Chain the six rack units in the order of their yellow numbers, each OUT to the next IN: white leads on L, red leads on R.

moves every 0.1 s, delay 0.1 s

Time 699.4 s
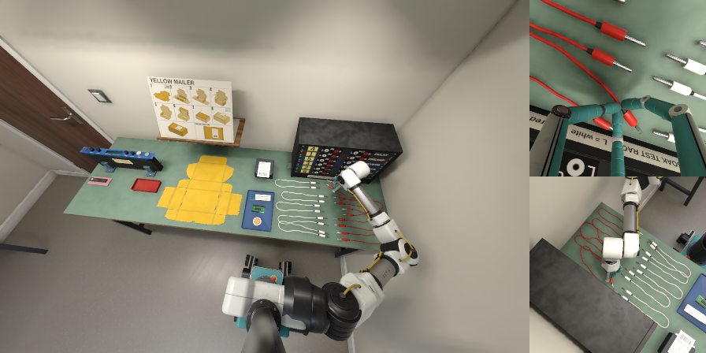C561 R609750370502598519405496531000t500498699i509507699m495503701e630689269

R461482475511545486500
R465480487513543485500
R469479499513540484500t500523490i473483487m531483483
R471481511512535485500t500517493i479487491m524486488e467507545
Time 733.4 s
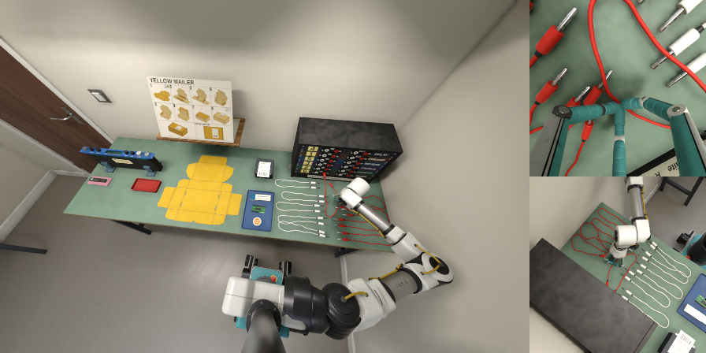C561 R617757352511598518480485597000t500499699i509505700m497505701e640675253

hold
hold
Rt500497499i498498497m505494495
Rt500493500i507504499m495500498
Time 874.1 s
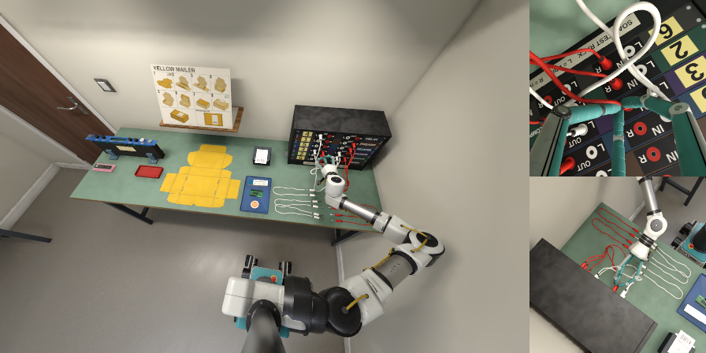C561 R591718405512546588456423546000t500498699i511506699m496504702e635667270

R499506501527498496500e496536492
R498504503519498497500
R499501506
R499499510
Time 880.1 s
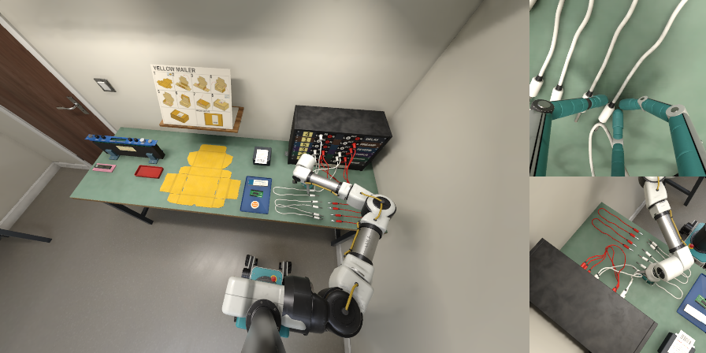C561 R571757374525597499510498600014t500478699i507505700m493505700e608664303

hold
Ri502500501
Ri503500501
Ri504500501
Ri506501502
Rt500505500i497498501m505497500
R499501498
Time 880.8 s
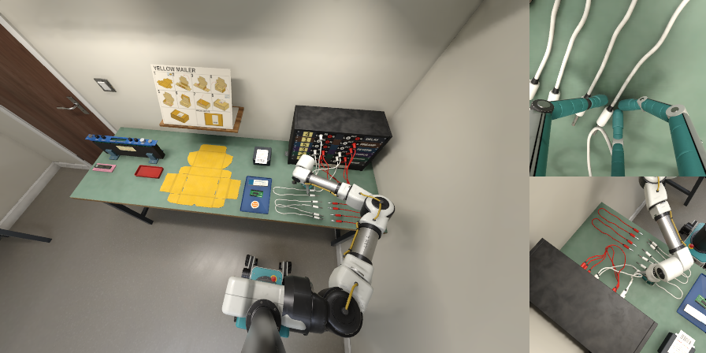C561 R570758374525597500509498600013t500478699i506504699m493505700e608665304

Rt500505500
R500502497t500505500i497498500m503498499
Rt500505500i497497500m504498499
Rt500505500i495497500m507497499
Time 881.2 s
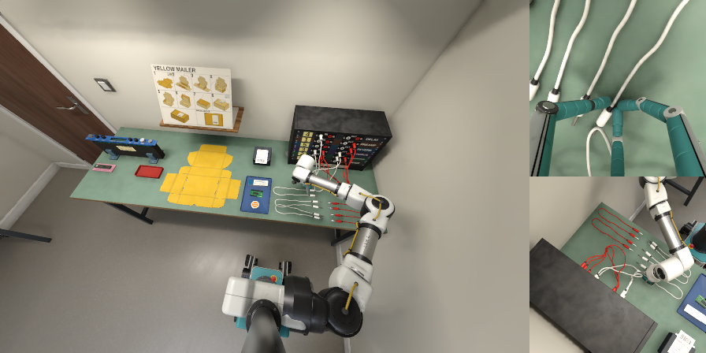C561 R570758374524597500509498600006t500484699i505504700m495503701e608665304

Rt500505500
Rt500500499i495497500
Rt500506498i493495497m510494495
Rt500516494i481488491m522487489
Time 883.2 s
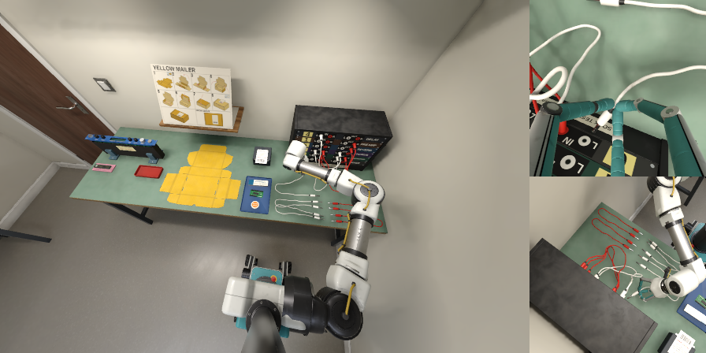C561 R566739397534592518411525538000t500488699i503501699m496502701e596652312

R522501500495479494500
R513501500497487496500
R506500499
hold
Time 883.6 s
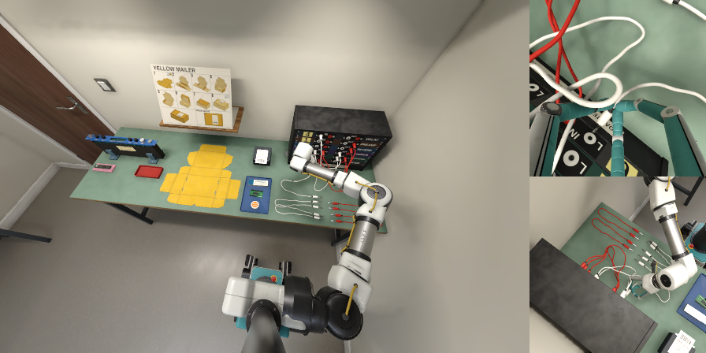C561 R574740398535591521406533512001t500488699i503501700m496503702e600651309

hold
hold
R500499502502497499500
R501499505504494499500
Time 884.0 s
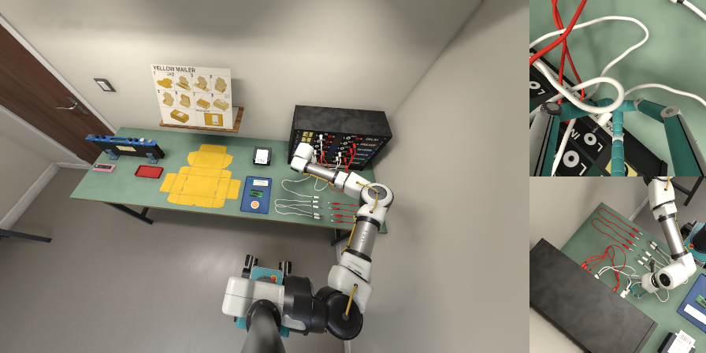C561 R575740398535591522406534510001t500488699i503501700m496503702e600651309

R501499508
R501499509
R500499510
R500498510
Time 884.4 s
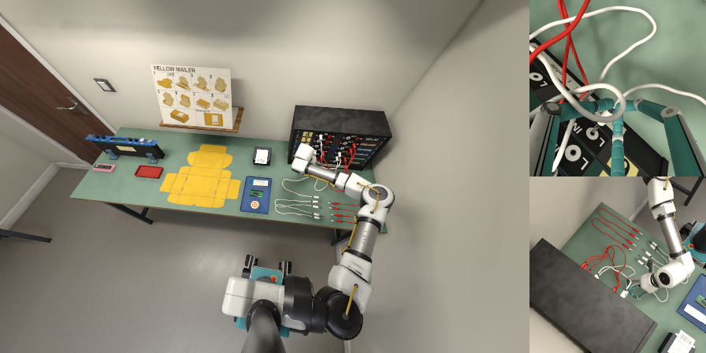C561 R575740401535590527406534506001t500488699i503501700m496503702e601652308

R499498507t500514496i483490492m521488490
Rt500516494i480489490m524486487
R499498501t500519493i477487488m527484485
Rt500521492i474485486m530483483
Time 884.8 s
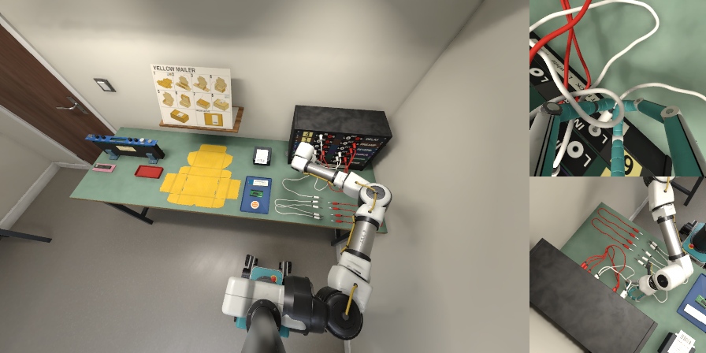C561 R575740403535590527406534506000t500488699i503501700m496503701e600652309

Rt500523491i471484484m532481481
Rt500525490i469482482m535480479
R499498502
R499499505
R500499507503499500500
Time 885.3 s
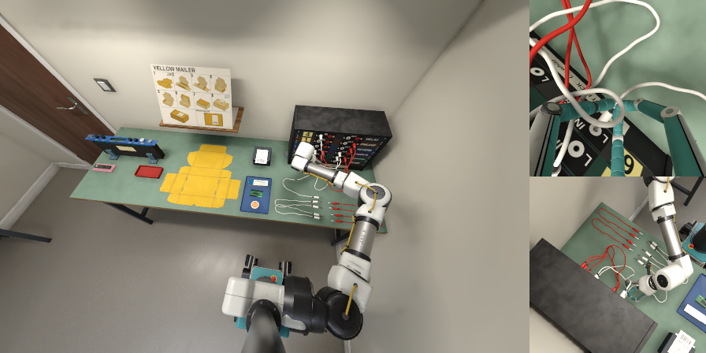C561 R575740404535590527406534506000t500489699i503501699m496502701e600652309

R500500506509497499500
R501500503517495499500e522505487
R502501500523493498500
R501503496528491498500t500522491i472484485m531482482
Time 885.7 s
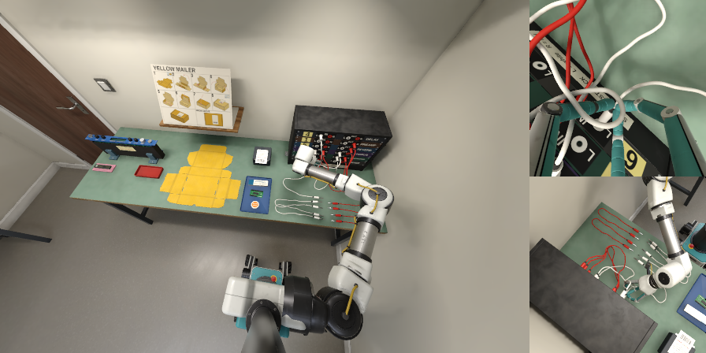C561 R576740406535586537406535507000t500489699i503501699m496503701e602653308

R500503494530490498500t500517494i478487489m525485487
R499504495531489498500t500512496i484491493m519488490
R499504495532489498500t500507498i490494496m513491494
R499505496532489498500e526537471
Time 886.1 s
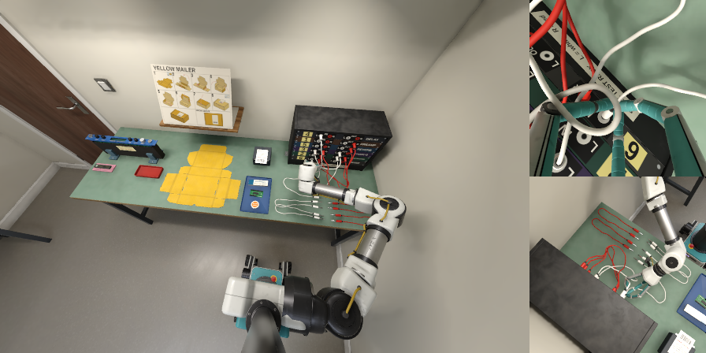C561 R576740407532569565407535509000t500488699i503501699m496503701e613659300

R500505497533489498500e521539473
R500506498533489497500t500509497i488494495m515491493
R501507498533489497500t500508498i490495496m513492494
R501507499531489497500
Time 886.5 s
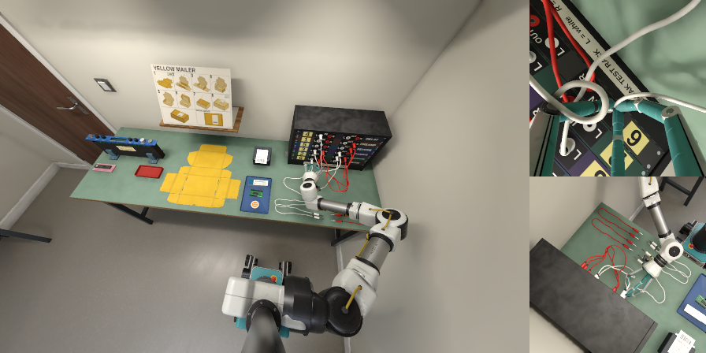C561 R576740407526546585407535510001t500488699i503501699m496503701e620670292

R501507500528490497500
R500505502522492497500
R500503505
R500501508e496506502
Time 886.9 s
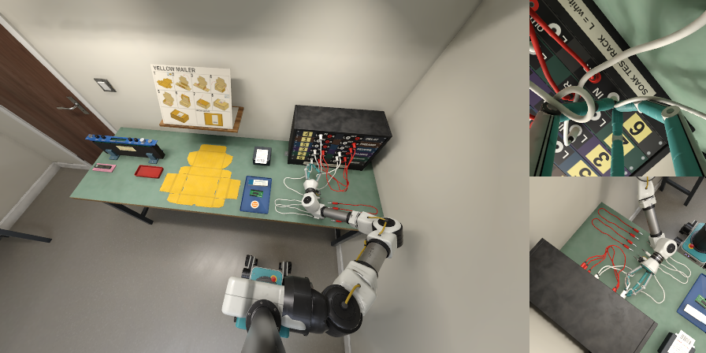C561 R576740407518516597407535511001t500488699i503502699m495502701e621681287

R500499512i490494496e495501505
R501498515502499500500t500508498m514492494e495499506
R502498518t500509497i488492495m516491493e495499506
R503498519t500511497i486491494m517490492
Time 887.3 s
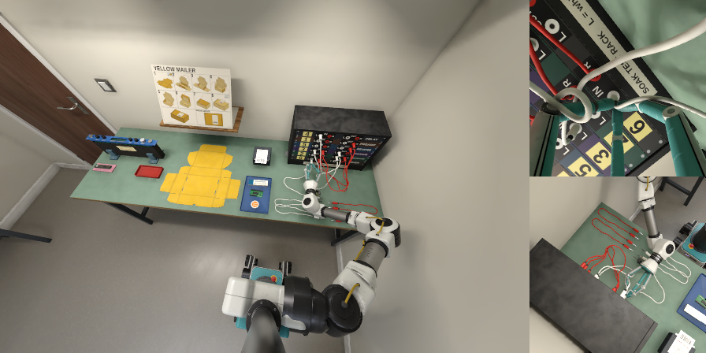C560 R575741408516512598407535511001t500488699i504503699m496502701e620683288

R504498518t500512496i483490493m517490492
R503499514t500513496i481489492m518489492
Rt500514496i480489491m520489491
Rt500515495i478488490m521488490
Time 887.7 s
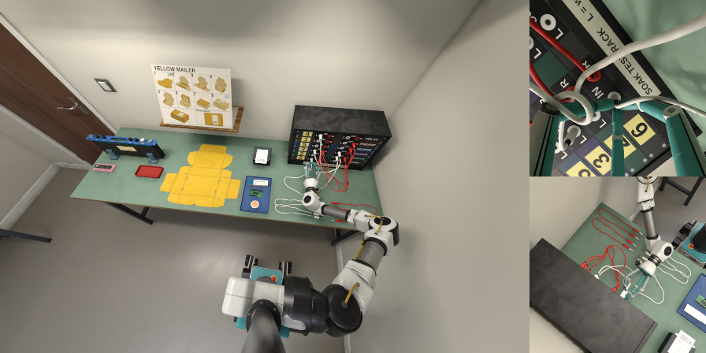C560 R576740412516512598407535511001t500488699i506503700m498501700e619683290

Rt500516494i477487489m522487489
Rt500517494i475486488m523487488
Rt500518494i474486488m525486488
R502499508i474486487m525486487
R501499502t500514496i481490491m517490491
R500499495t500505499i495498496m502499497
R497497488497502501500t500498501i505503499m492505500
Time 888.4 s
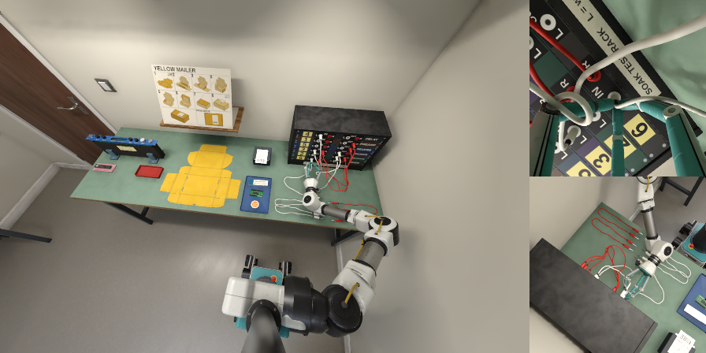C560 R576740412516512598407535511001t500489699i506503700m498502700e619683289

R493494482493503501500i507504499m491505500
R486487478486506502500t500498501i508504501m491505501e507482499
R480482478481508504500i507503501m496502500e504476505
R477480482482509511500t500499500e501478507
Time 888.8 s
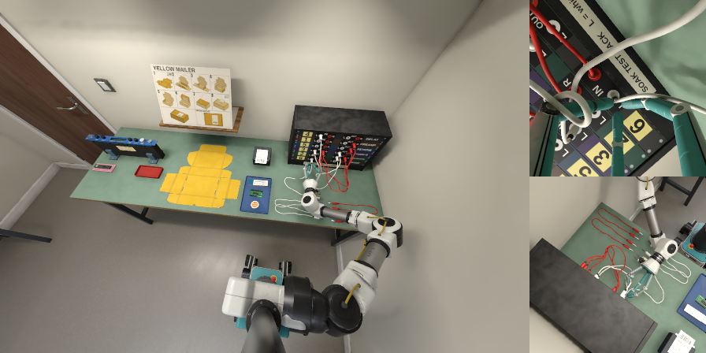C561 R574739406519520596407534512015t500486700i512507699m489507699e621681287

R475481486487511519500i501500500
R473478490491514527500i498499500
R470475491492518534500
R470474487491523538500e490496512
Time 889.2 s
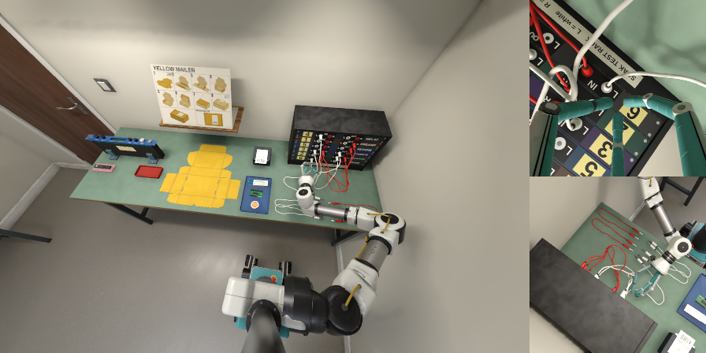C561 R567734401524539589403516519016t500486700i513507700m488507699e620676289

R474476479490527539500e492496510
R485483467489530539500e496499504
R496491458487532537500e503502496
R509501451485535535500e510501489
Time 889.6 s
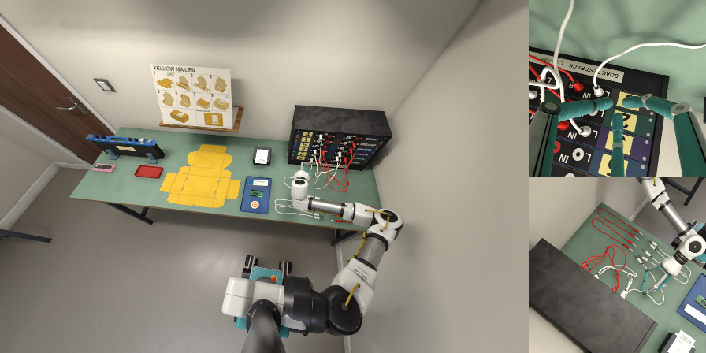C561 R560729395527557578411483543016t500486700i512507700m488507699e618675293

R517508449483536532500t500501500
R523515450482538529500
R527521453480539526500
R530527458478540523500
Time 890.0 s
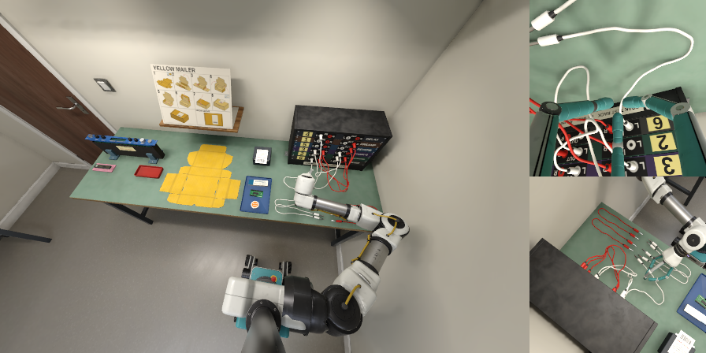C561 R566733377527581552450465579015t500487700i512507700m488507699e621676289

R531530465476539520500
R526530474477535516500
R521527484478530512500
R514522491481524509500e492502509
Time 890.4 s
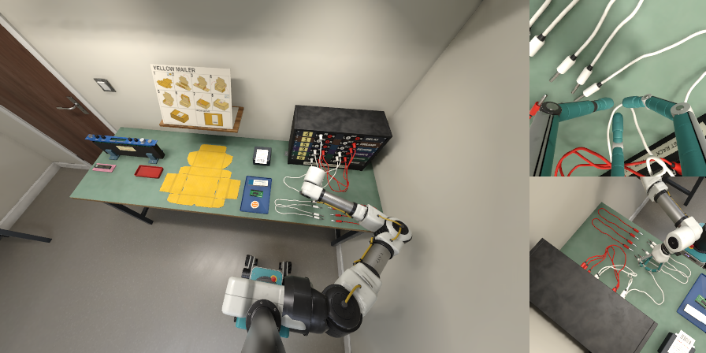C561 R575744364523595520494481598015t500487700i512507700m488507699e623678285

R508516497485518506500
R503509499491511504500
hold
hold
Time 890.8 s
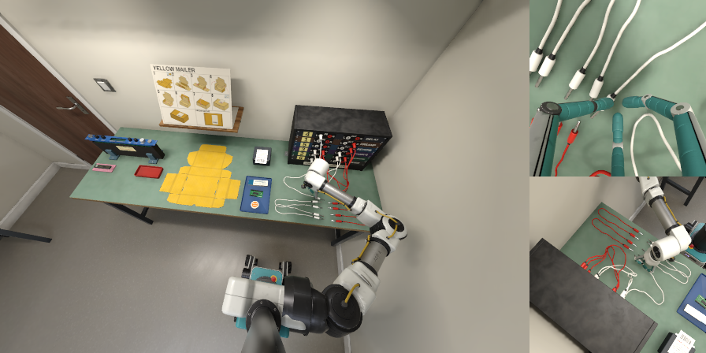C561 R578749361518598500514497599015t500487700i512507700m488507699e621679288

hold
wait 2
Rt500491500i495497500m504497500
hold
Ri496498500m504498500
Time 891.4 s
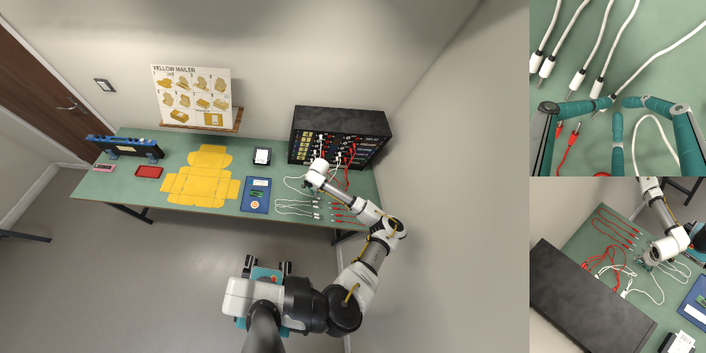C561 R578750361517598499515498599015t500482700i510506700m490506699e620679288

hold
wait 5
R502500499500504500500
R503501499500507500500
R502507500500511500500
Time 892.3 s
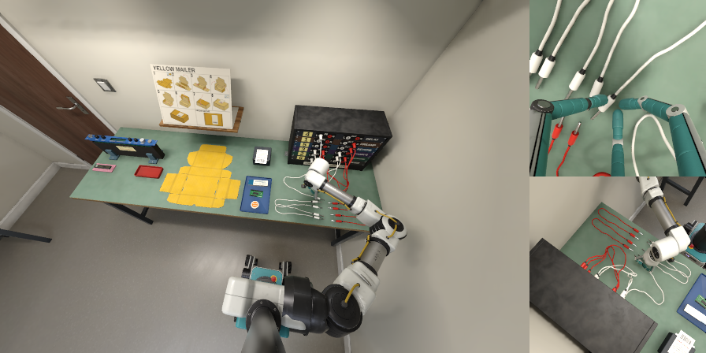C561 R578750361517598499515498599014t500478700i508504700m493505699e620679288

R499512501500513500500
R496517501500512500500
R496518501500510500500
R497516500500508500500
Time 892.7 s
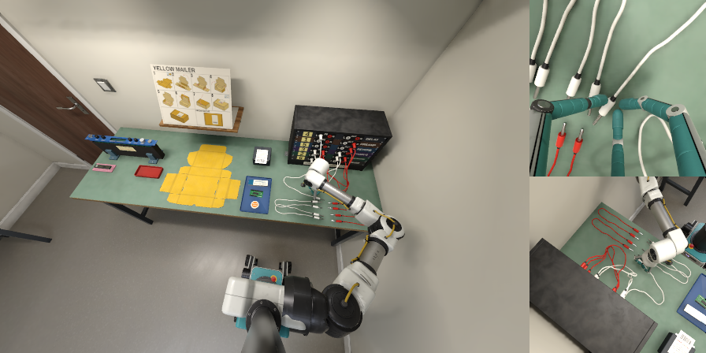C561 R578753362517599497528498596014t500478700i508504700m493505699e619681289

R498513500
hold
hold
hold
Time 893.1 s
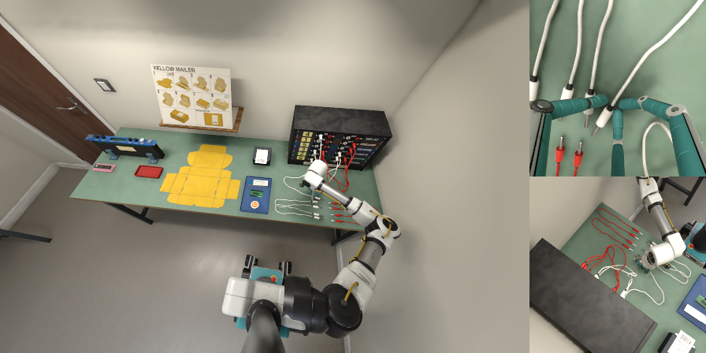C561 R578758362517599496534498594013t500478700i507504699m493505699e618683289

Ri501501501
Rt500505500i497498500m504498500
R499502498
Rt500505500i496498500m504498500
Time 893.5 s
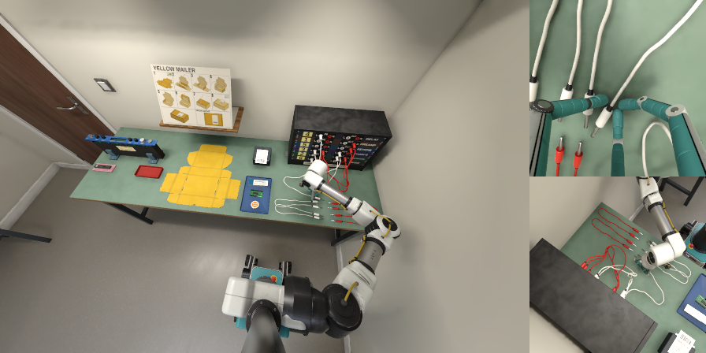C561 R578758362516599496535498594011t500479700i506504699m494504699e618683290

R499502498t500505500i496498500m503498500
R499502498t500506500
Rt500506500
Rt500506500i495497500m506497499
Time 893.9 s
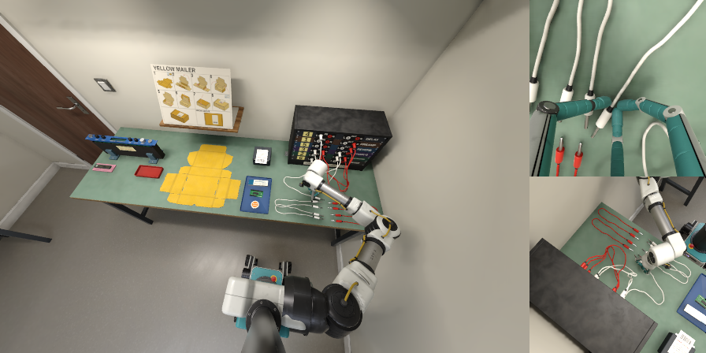C561 R578758362516599496535498594006t500484700i505503700m494502700e618683290

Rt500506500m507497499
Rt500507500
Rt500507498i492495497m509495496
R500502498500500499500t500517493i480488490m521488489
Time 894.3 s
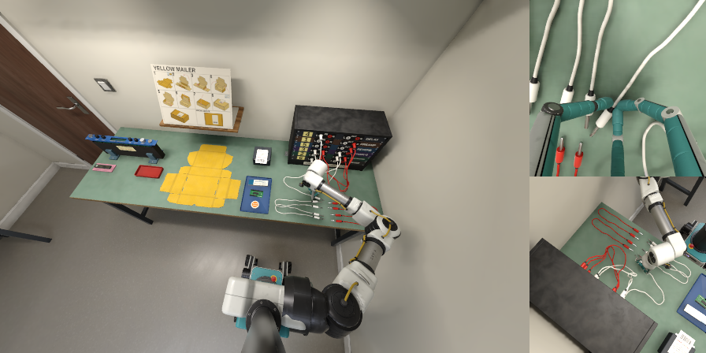C561 R578757362516599496534498594003t500487701i504503701m496503701e618683290

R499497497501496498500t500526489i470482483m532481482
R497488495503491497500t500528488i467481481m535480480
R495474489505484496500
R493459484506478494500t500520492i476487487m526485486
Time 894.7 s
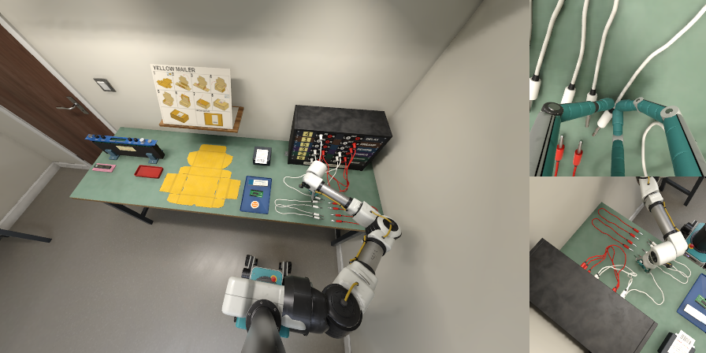C561 R578757361518598497531497595000t500489700i503501700m496502701e619683289

R495444480506471492500t500513496i484491493m518489492e519474487
R497432478504467491500e520466487
R504423482502463489500e520455488
R510418488499461488500t500514495m519489491e518446489
